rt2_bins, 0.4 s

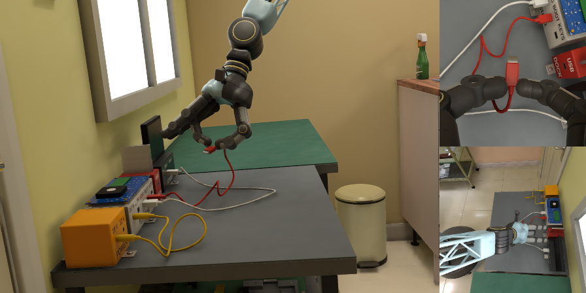R 789 -236 921, 46 31 -83, 77 -60 21, 8, tips 0 -18 158, 30 107 171, 0 14 160, -30 126 155. Camera 1006 782 1126, -22 -96 -20, -97 24 -10

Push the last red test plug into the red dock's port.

0 128 128 128 183 193 9 255 128 128 128 128 128 128 128 128 128 128 128 128
